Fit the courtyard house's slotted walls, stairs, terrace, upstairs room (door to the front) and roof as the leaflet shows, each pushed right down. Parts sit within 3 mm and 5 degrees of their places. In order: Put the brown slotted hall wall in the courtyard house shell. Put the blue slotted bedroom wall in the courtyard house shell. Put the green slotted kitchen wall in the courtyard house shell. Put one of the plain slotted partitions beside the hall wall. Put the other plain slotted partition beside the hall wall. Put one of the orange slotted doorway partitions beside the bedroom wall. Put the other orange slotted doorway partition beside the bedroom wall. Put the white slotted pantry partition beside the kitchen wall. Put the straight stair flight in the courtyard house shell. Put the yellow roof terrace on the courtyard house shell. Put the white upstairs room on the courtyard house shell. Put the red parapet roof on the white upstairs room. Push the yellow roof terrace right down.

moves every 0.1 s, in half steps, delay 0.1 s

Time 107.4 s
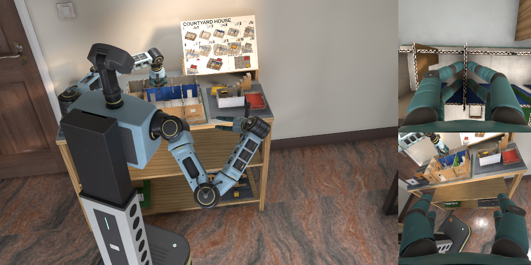C540 R520759565465554577593532520112t519434631i519566631m481566631r481434631e491773482 L426800709495595530599501513006t519512630i519490630m481490629r481512630e370743643

L494408496500502500500r500510501
L479402487500512500500
L462412473500524500500m500498500
L443440459500536500500r500501500
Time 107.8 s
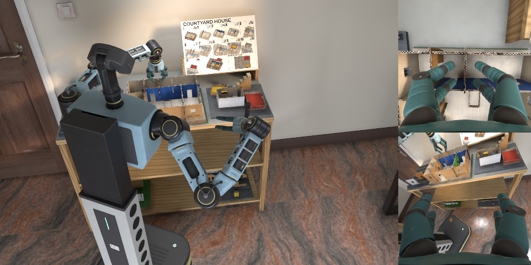C540 R520759565465554577593532520112t519434631i519566631m481566631r481434631e491773482 L426787708496595530599501512034t519526631i519475631m481476631r481525631e367738644

L428468451500544500500m500499500
L421492445500548500500
L421502443500550500500
L420508441499552498500
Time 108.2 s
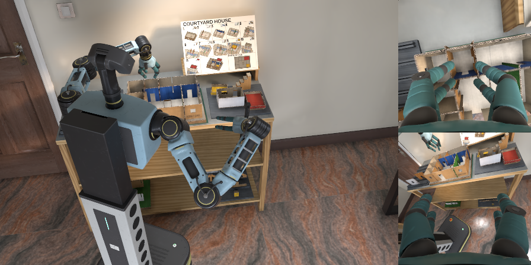C540 R519759565465554577593532520112t519434631i519566631m481566631r481434631e491773482 L416780702503595531599501490035t519526631i519474631m481475631r481526631e349736646

L420508441499552498500
L420510441497552499500
L421510443498552501500
L421510443498552501500
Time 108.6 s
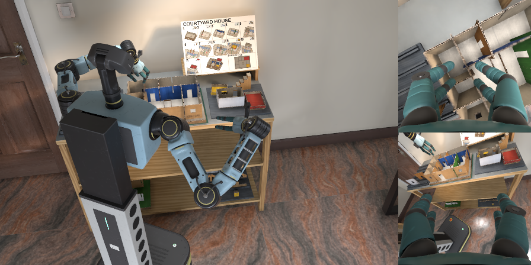C540 R519759565465554577593532520112t519434631i519566631m481566631r481434631e491773482 L404781693512595530593500462035t519526631i519474631m481475631r481526631e330738642

L421508443500552500500
L422510442499552498500
L422508442499554498500
L422508442499554498500
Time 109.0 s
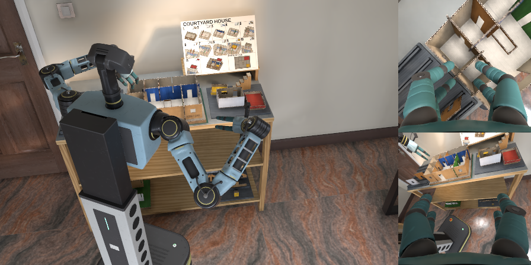C540 R519759565465554577593532520112t519434631i519566631m481566631r481434631e491773482 L391782683521594525576500435035t519526631i519474631m481475631r481526631e310738631

L422508442499554498500
L421510443497552499500
L423510444497552499500
L423508444499552498500
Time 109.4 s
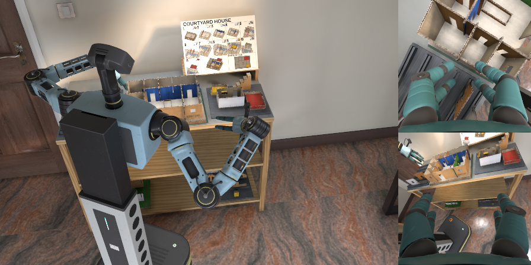C540 R519759565465554577593532520112t519434631i519566631m481566631r481434631e492773482 L380784675528594519557500418035t519526631i519474631m481475631r481526631e301737622

L423508444499552498500
L424508446499552498500
L429506448500548500500
L442506458498538501500
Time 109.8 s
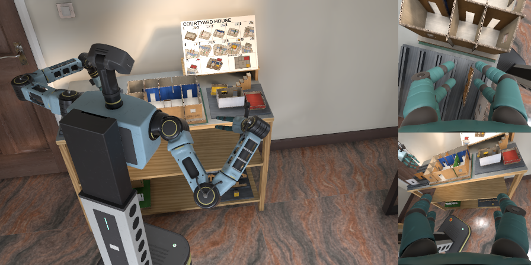C540 R519759565465554577593532520112t519434631i519566631m481566631r481434631e492773482 L368785666533594511531500405035t519526631i519474631m481475631r481526631e293735609

L458504468498528501500
L475504483497518499500
L488502492
hold
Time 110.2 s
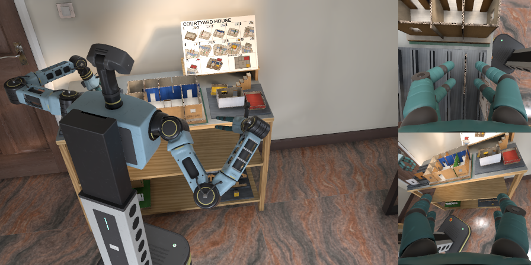C540 R519759565465554577593532520112t519434631i519566631m481566631r481434631e492773482 L360786660534594505513500401035t519526631i519474631m481475631r481526631e289733602

hold
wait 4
L502500499
hold
hold
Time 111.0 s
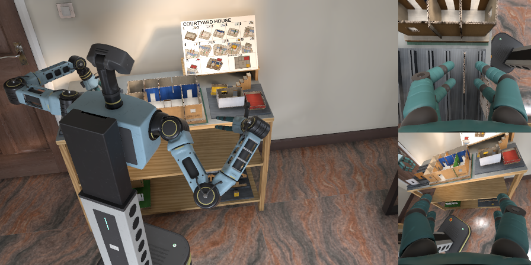C540 R519759565465554577593532520112t519434631i519566631m481566631r481434631e492773482 L360786660534594503512499401035t519526631i519474631m481475631r481526631e289733602

hold
L499512498501500502500t500496500i500505500m500504500r500495500
L499528498
L499554498503500501500t500496500i500505500m500504500
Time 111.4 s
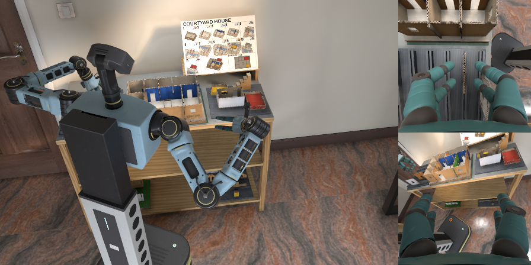C540 R519759565465554577593532520112t519434631i519566631m481566631r481434631e492773482 L360787660534594503512499401031t519524631i519476631m481476631r481524631e289733602

L499574498t500496500i500505500m500504500r500496500
L499578498t500496500i500505500m500504500r500496500
L499570498t500496500i500505500m500504500r500496500
L499556498t500496500i500505500m500504500r500496500
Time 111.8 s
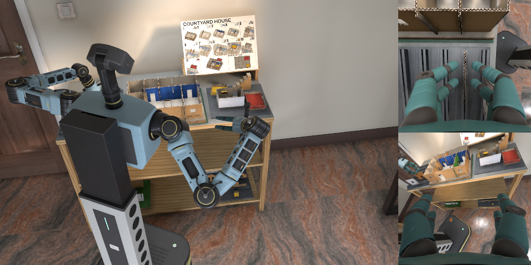C540 R519759565465554577593532520112t519434631i519566631m481566631r481434631e492773482 L360798660534594504512500401021t519519631i519482631m481481631r481519631e289734603

L499540498t500496500i500505500m500504500r500496500
L499524498t500496500i500505500m500504500r500496500
Lt500496500i500505500m500504500r500496500
Lt500496500i500505500m500504500r500496500
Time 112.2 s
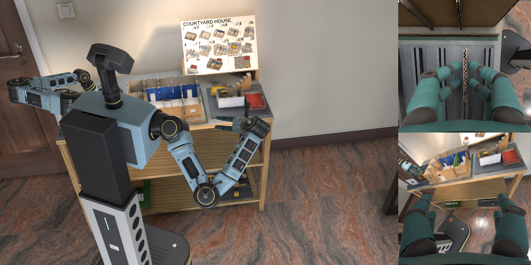C540 R519759565465554577593532520112t519434631i519566631m481566631r481434631e492773482 L360804660534594504512500401009t519513631i519488631m481486631r481514631e290735604

Lt500496500i500505500m500504500r500496500
Lt500496500i500505500m500504500r500496500
Lt500496500i500505500m500504500r500496500
Lt500501500i500500499m500499500r500496500
